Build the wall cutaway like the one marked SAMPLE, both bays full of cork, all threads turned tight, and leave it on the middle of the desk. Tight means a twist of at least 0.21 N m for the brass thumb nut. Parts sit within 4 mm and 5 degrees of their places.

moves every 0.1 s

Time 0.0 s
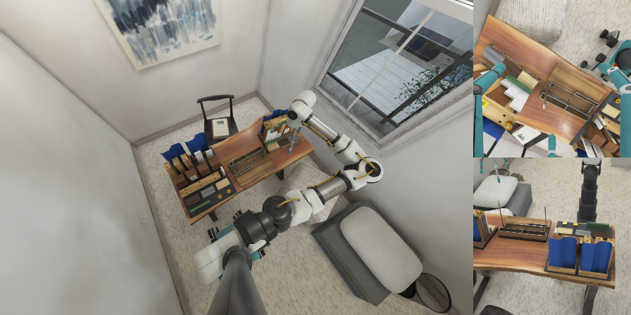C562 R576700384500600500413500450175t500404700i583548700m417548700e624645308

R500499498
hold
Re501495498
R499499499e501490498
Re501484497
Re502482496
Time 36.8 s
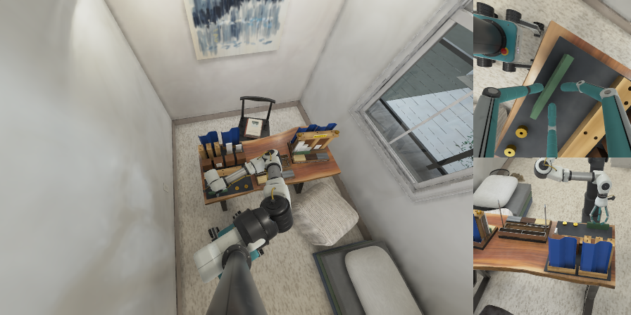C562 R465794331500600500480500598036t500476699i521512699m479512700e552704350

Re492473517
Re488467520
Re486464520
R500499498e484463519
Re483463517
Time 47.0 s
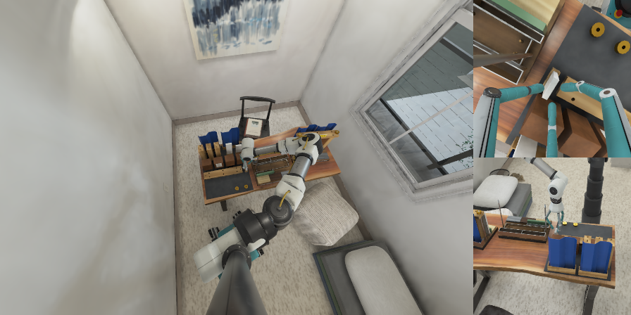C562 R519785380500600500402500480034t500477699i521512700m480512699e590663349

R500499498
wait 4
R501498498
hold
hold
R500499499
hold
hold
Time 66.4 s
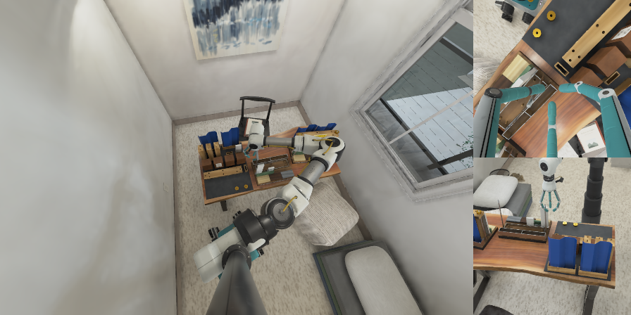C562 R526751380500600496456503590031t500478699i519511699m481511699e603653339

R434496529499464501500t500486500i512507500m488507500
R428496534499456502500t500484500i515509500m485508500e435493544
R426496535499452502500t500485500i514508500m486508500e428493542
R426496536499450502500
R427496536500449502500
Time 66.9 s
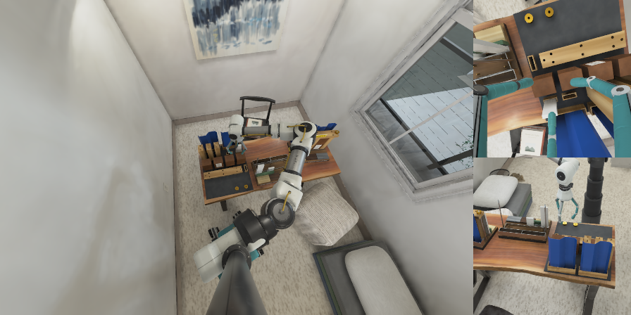C562 R498751394501600494413503549077t500455699i539522699m461522699e576650357

R428499536499451503500
R430501534499455503500
R438505530500463502500e430510512
R448509525500471502500e437511507
R464513517501481501500
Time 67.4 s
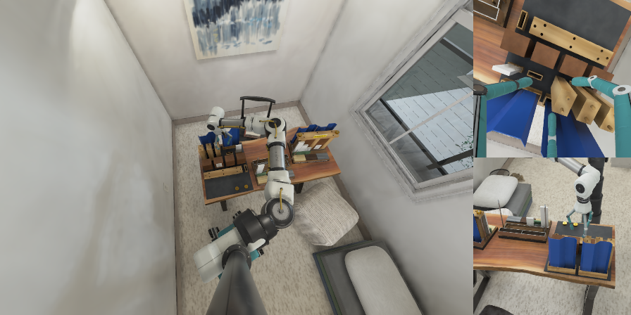C562 R472752408502600493401501490079t500454699i540523699m460523699e545653365

R478515511501490501500
R489511505501496501500
R496506501
hold
hold
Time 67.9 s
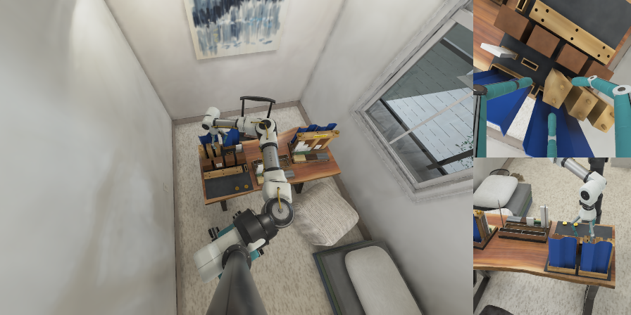C562 R466756411501600493402500481079t500454699i540523699m460523699e538656365

hold
hold
hold
R501498498
hold
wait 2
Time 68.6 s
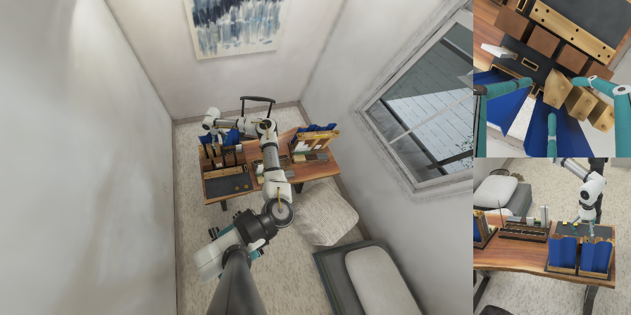C562 R466756411501600493402500481079t500454699i540523699m460523699e538656365

hold
R499506499
R499513498t500503500i498499500m502499500
R499517498t500508500i493496500m507496500
R499516498t500512500i490494500m510494500
R498510499t500512500i490494500m510494500
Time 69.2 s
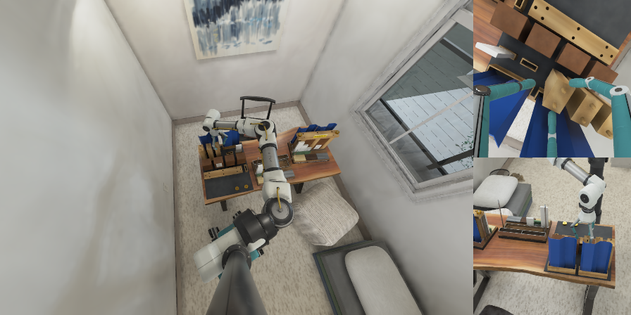C562 R466761411501600493402500481065t500462699i534519699m466519699e537659365

R497505498t500511500i500501500m500501500
R497501498t500499500i497500500m503500500
R496500498t500502499i490496498m510496498
R496499499t500508497i482491496m518491496
R496499499t500514496i476488494m522489494
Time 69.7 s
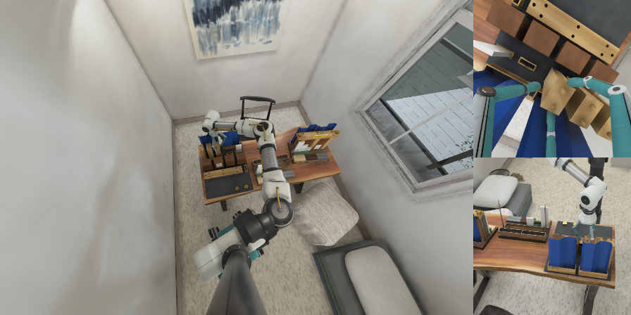C562 R465763411501600493402500481054t500473698i534515699m468515699e535660365

Ri477491495m522491495
R497498498t500504499
Rt500501500
R498498498
hold
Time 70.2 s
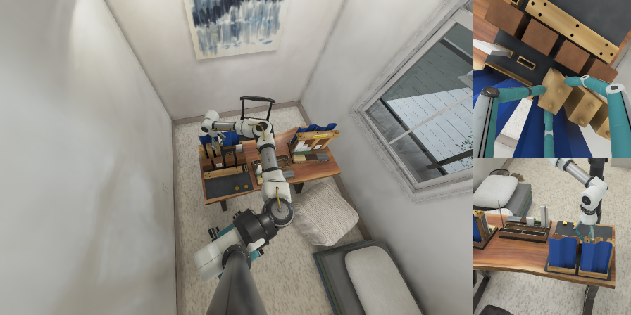C562 R464763411501600493402500481046t500481696i533511698m468511699e534660365

Rm522496495
hold
hold
R501488498
R505477499
R516460500e519480502
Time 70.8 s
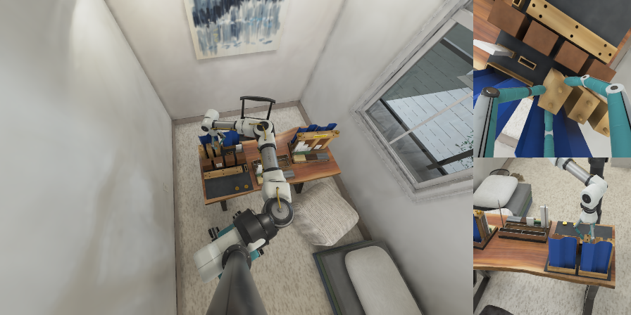C562 R465759411501600493402500481046t500481696i533511698m468511699e536659365

R529449501e531472501
R541442501500499500500
R549444500
R554454494
R556466487
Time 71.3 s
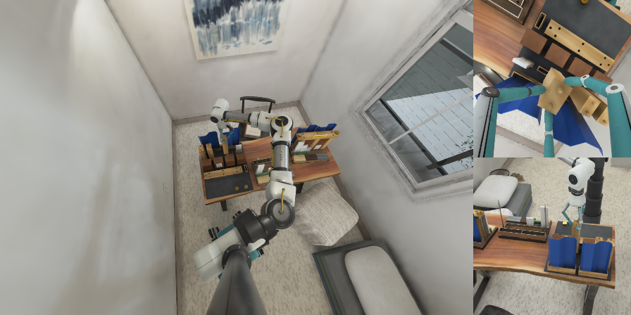C562 R483739411501600494402500480046t500481696i533511698m468511699e554648364

R560478478e563490483
R565487471500499500500e568496478
R571493468e573500471
R575497468e571504467
R577500470
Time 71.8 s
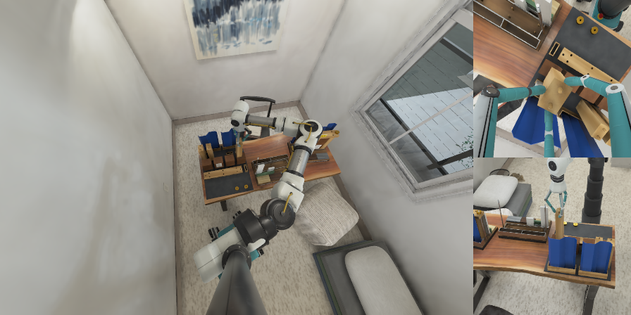C562 R511735400500600494402499479046t500481696i533511698m468511699e582646354

R577502472499499500500
R577505475
R575508476
R567512476500499500500
R555515474
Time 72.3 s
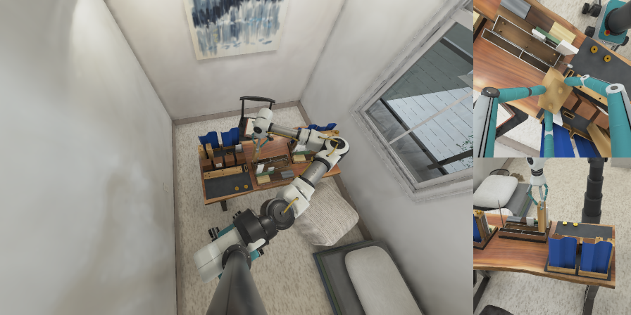C562 R541739390500600494402498478046t500481696i533511698m468511699e606651335

R539518470m522497496
R524521467
R512522471
R505522479m523496495
R501515488
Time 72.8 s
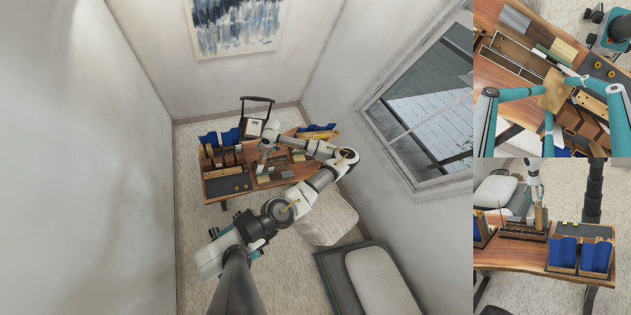C562 R549748380500600494403499478046t500481696i533511698m468511699e615654324

hold
hold
hold
hold
hold
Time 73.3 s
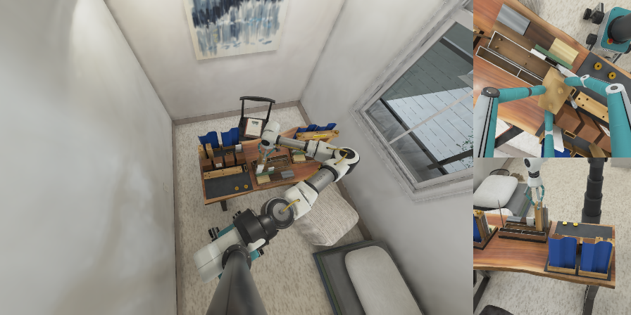C562 R550749379500600494402499478046t500481696i533511698m468511699e615655323

hold
R499498499
hold
hold
R496498497
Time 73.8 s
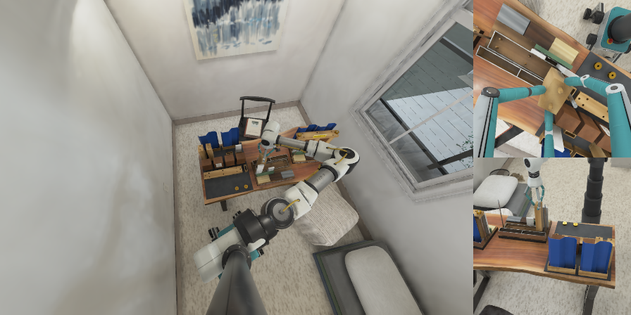C562 R549749379500600494402499478046t500481696i533511698m468511699e615655323

R494499495501501500500
R494503495
R496508495
R498514497
R499516498
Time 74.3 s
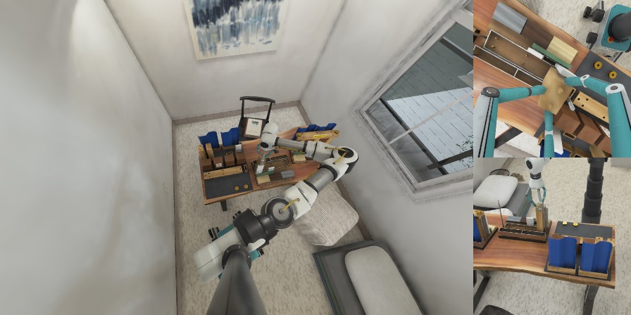C562 R548753378500600494402499479046t500481696i533511698m468511699e615655324

R499512499
hold
R499500498
hold
hold
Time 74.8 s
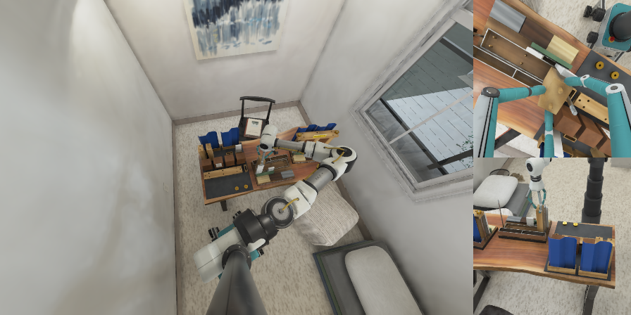C562 R548756378500600494402499479046t500481696i533511698m468511699e614655325

hold
R500504498
R500510497501500500500i484496497m517496497
R500510497t500501500i494499499m506499499
Rt500499500i500501500m500501500
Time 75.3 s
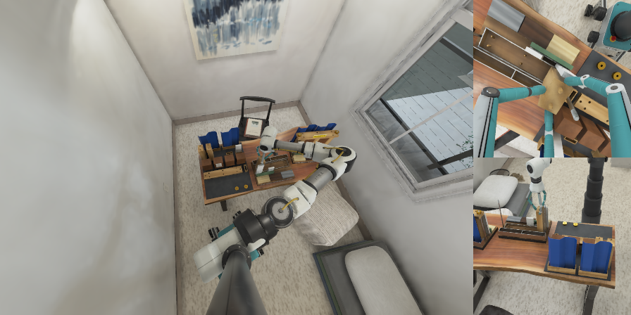C562 R548759378500600495402499479047t500481696i534511698m467511699e614655325

Rt500498500i501501500m499501500
Rt500497500i501501500m499501500
Rt500497500i502502500m499501500
Rt500492501i504505501m496504500
Rt500482503i509512501m493508500
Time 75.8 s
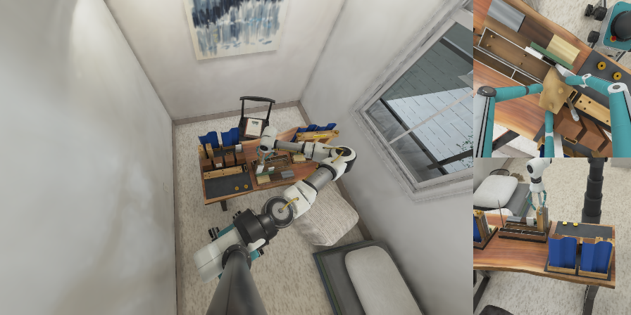C562 R548759378500600495402499479058t500473696i537513698m463515699e614655326

Rt500481503i511514501m494509500
Rt500487502i510515501m498506500
Ri507513501m501502500
Rt500498500i504509501
Rm501500500
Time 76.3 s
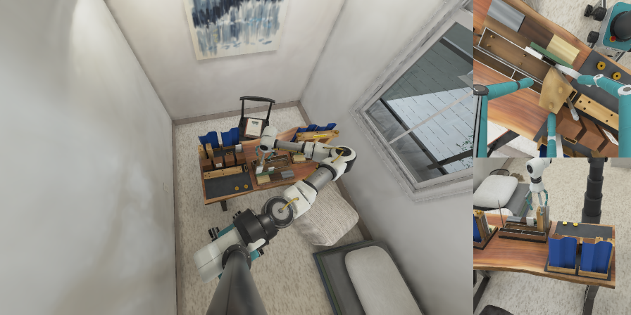C562 R548758378500600495402499479085t500456699i548530699m460522699e614655326

Rt500499500i500502501
Ri498500501
Ri497498501
Ri496497500
Ri496497500
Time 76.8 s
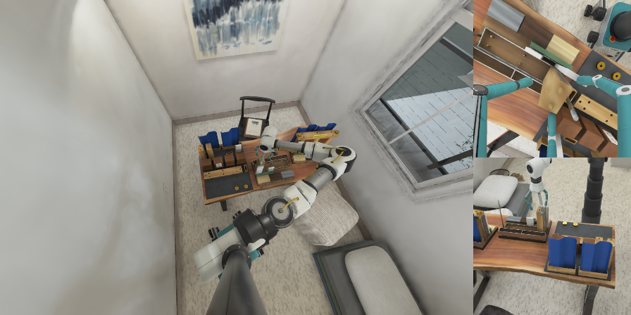C562 R548758378500600495402499479083t500455699i545529699m460522699e614655326

Ri497497500
hold
Ri498498501
hold
hold
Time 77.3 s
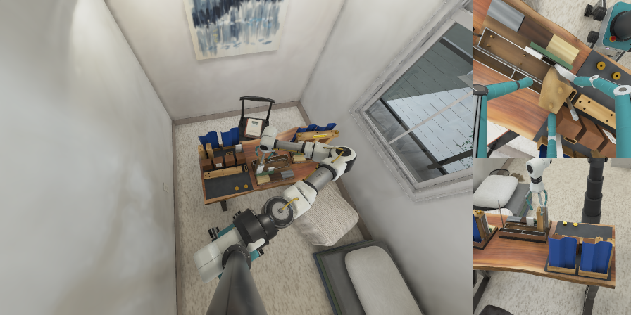C562 R548758378500600495402499479080t500455699i542526700m460522699e614655326

R499490499i500498500
R497481500
R489475503i500499500
R479477506t500499500
R468486513501500500500i498499499
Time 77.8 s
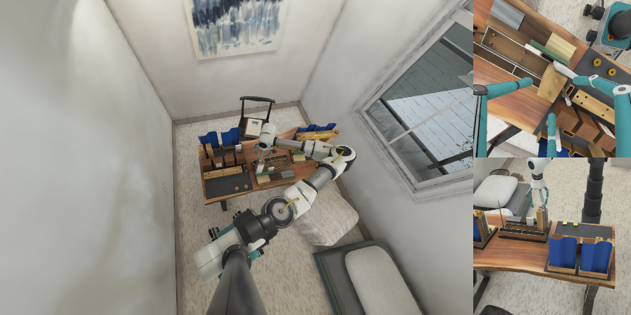C562 R544752380500600495402499479080t500455699i542524700m460522699e613655327

R461497521
R456514527502501500500i498499500
R453529530e456498545
R450543531503501500500
R450550531503501500500
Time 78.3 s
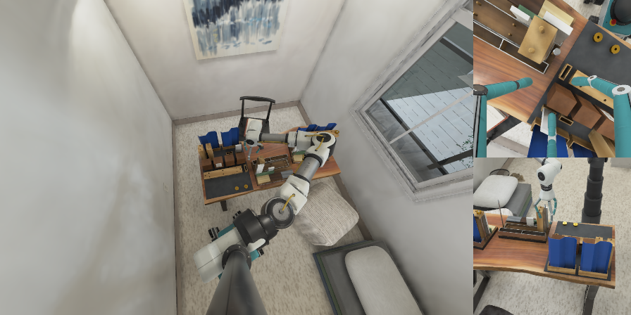C562 R525761392500600497402500480079t500454699i540523700m460522699e598654343

R455552527503501500500
R462550521503501501500
R474542514
R484532508
R492519503
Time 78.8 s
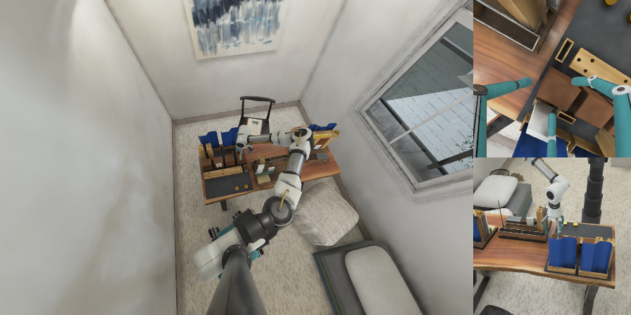C562 R513780400500600499402500481079t500454699i540523700m460522699e580661354

hold
hold
hold
hold
hold
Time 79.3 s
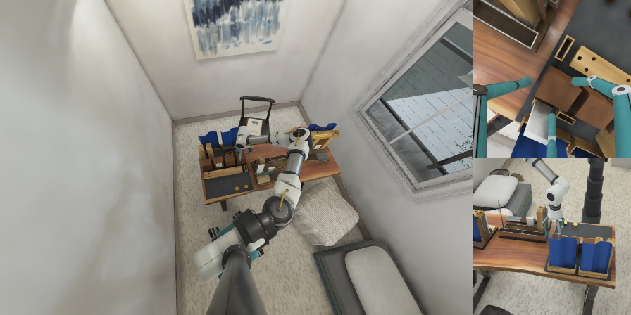C562 R513781400499600500402499481079t500454699i540523700m460522699e579662355

hold
R500499498
hold
hold
R501504498e496501502
R501509497500500499500t500503500i497499500m502499500e495502502
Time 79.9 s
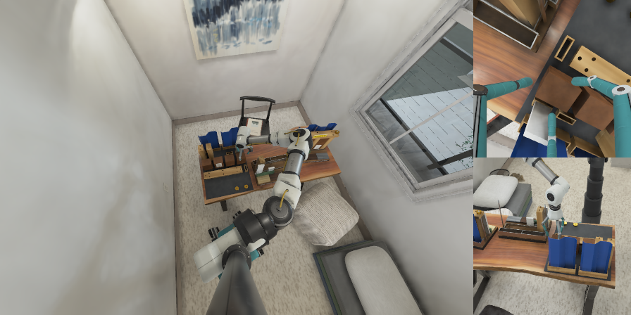C562 R513781400499600500402499481079t500454699i540523700m460522699e579662355

R501514497t500508500i493496500m507496500e494504502
R500515497t500501500i498499500m502499500
R500511498t500506499i492495499m508496499
Rt500512498i485491497m516491497
Rt500519497i478487495m523487495
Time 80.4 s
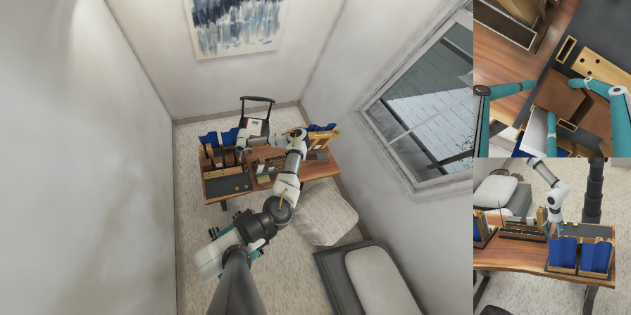C562 R513787399500600500402500481061t500465698i533517699m467518699e577664356

Rt500513498
Rt500508498
Rt500506499i480492496m520492496
Rt500505499i482493496m518494496
Rt500504499
R501497499i482494496
R502489499
R505477500t500506499i481493496m519493496
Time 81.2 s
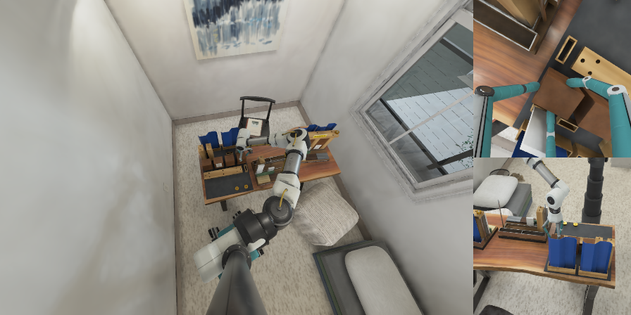C562 R514787400500600500402500481056t500470698i533516699m467516699e578664356

R513463501t500507499i479492496m521493496
R526454501i479492495
R541449504
R552448506t500506499i480494496m519494496
R558452508t500505499i482494496m518495496
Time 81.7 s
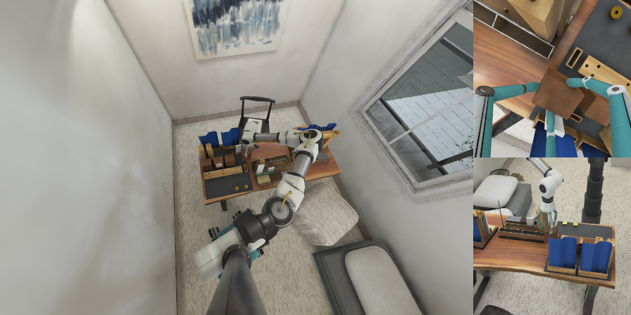C562 R525769401500600500402500481056t500470698i533515699m467516699e591657349

R560457507t500504499i483495497m517495497
R562469503500499500500m517496497
R562480498
R560494492i482495496m518495496
R554504487t500505499i481495496
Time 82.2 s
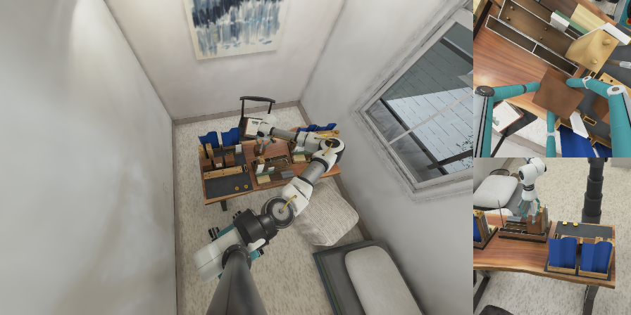C562 R550757403499600500402499480056t500470698i533516699m467516699e607655335

R546510482
R536512477500500499500m519494496
R525514470
R516518464
R508520460m518495496
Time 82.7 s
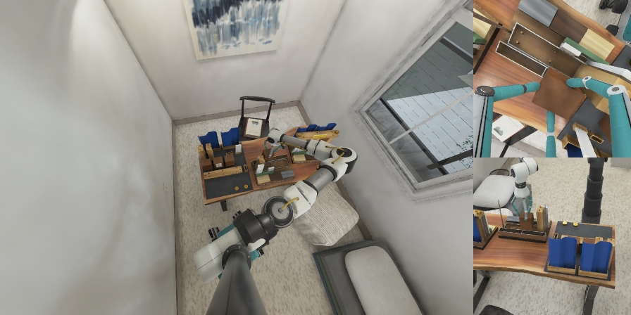C562 R565763393500600500402500480056t500470698i533516699m467516699e615656323

R503522461
R499521469500499500500
R497520480
R497513490
hold
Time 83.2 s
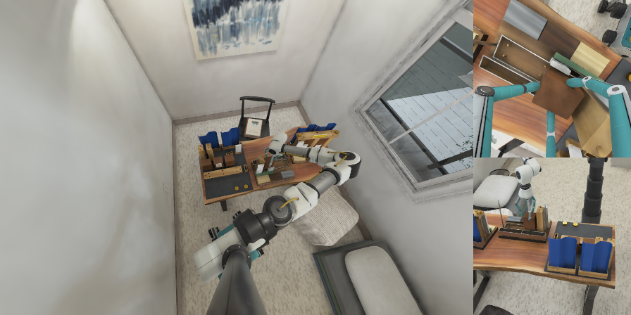C562 R565772382500600500402500479056t500470698i533516699m467516699e618656320

hold
Rm519495496
Ri481495496
hold
R498499498
R495500497500501500500
R494504497t500504499
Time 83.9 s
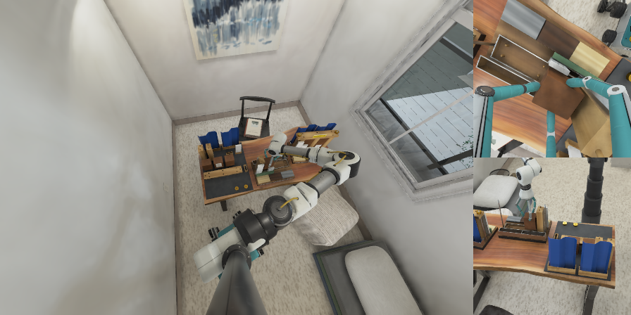C562 R565773382500600500402500480056t500470698i533516699m468516699e618656320

R494510497i481496496
R495513498
R496513498t500505499i480495496m520495496
R497511498i479494496
R498510498
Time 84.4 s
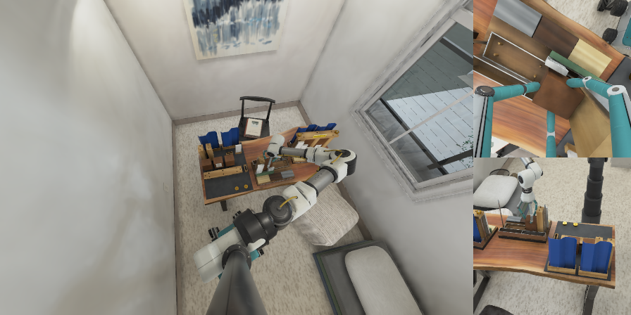C562 R563778381500600500402500480056t500470697i533516699m467516699e616657323

R499507498
Ri480495496
hold
hold
R499499498
R499505499
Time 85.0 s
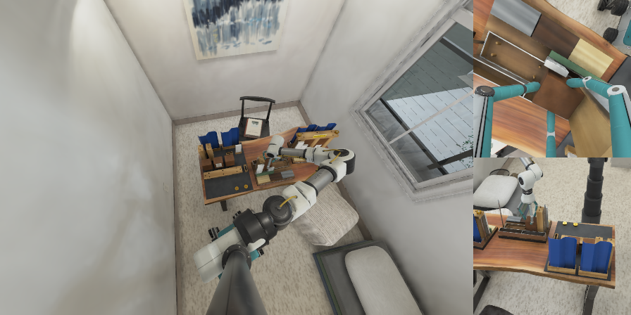C562 R563780381500600500402500480056t500470697i533516699m467516699e615657324

R499510499t500503499i485496497m515497497
R499510499t500501500i495499499m505499499
Rt500499500i501500500m499500500
Rt500499500i501501500m499500500
R500499498t500498500i501501500m499501500
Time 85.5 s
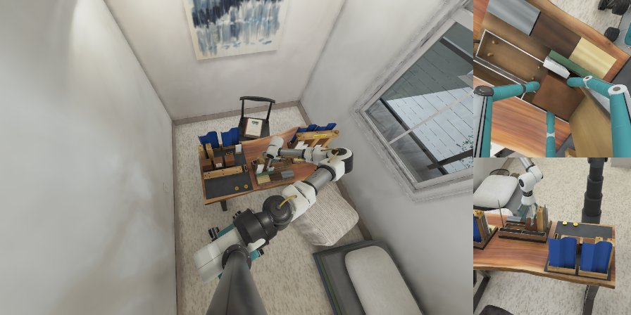C562 R563783381500600500402500480059t500468697i535517699m465516699e614658325

Rt500498500i501502500m498502500
Rt500492500i504504500m496504500
Rt500489501i506505500m494505500
Rt500491502i504504501m497504501
Rt500495502i501502501
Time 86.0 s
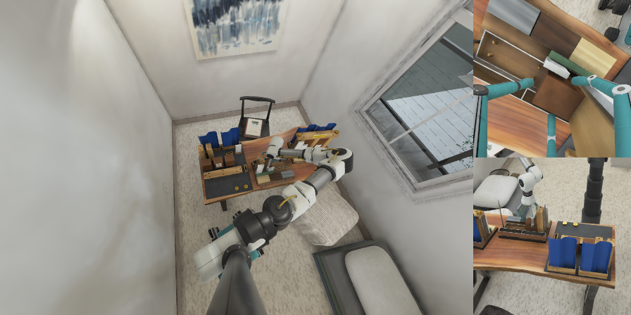C562 R563783381500600500402500480078t500456699i540522700m460522700e614658325

Ri499501500
Rt500499500
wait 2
R499489499
R500477500
R500460506500501500500
R501448513500503500500t500503500i498499500m503499500
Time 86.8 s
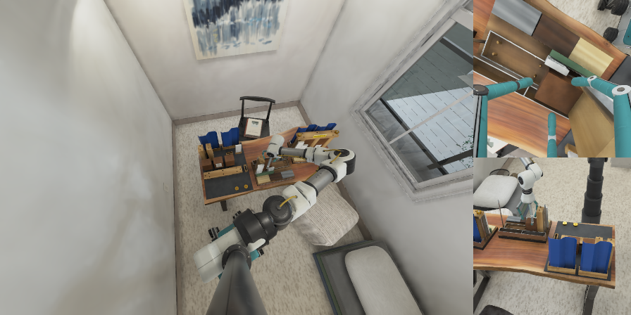C562 R563778382500600500402500480078t500455699i539523699m461522700e616657323

R496441522500506500500t500508500i493496500m508496500
R491440528500508500500t500512500i490494500m511494500
R482448530500510500500t500512500i490494500m511494500
R476459528500510500500t500512500i490494500m511494500
R466475526499511500500t500501500i499499500m502499500
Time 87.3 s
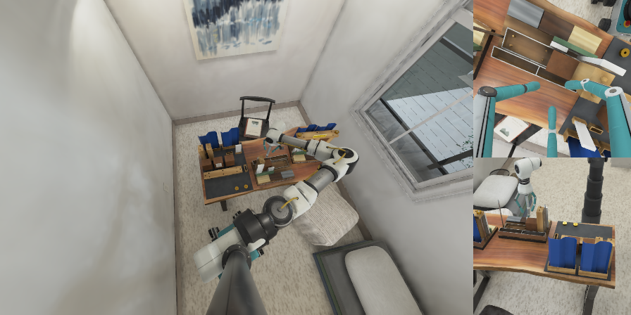C562 R559756393500600500400500491046t500471700i527515699m475515700e615655325

R457488524500512500500t500506499i493496499m507495498
R445501525500514500500t500503500i498499500m502498500e463500543
R437510525500516499500t500505500i496498500m503498500
R432516527500517500500t500502499i496498499m504498499
R430520527501517500500t500509497i487493496m513493496
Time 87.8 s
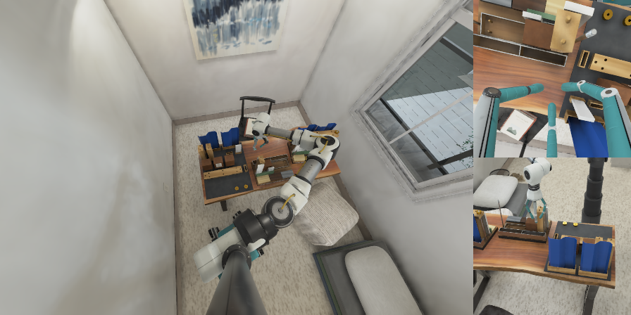C562 R537756405500600500401500512034t500477699i521512699m480511699e599655342

R431524526501515500500t500500501i499500500m501500500
R433525525501513500500t500504499i495497499m505498499
R440525523501511500500t500495502i506503503m493504503e440513531
R449524519501509501500t500497501i504502502
R465523513
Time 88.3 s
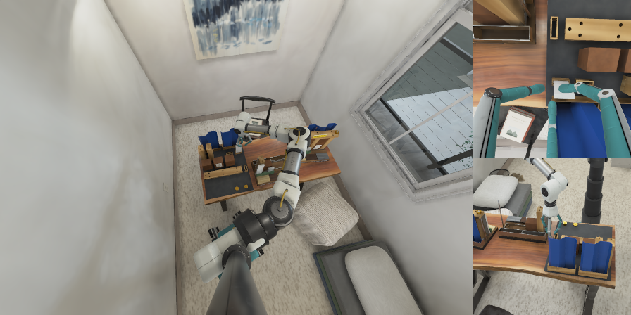C562 R511767415501600499405501530031t500478699i519511699m482511700e575660357

R479520507m498501500
R490513503
hold
hold
R499499499500500500500
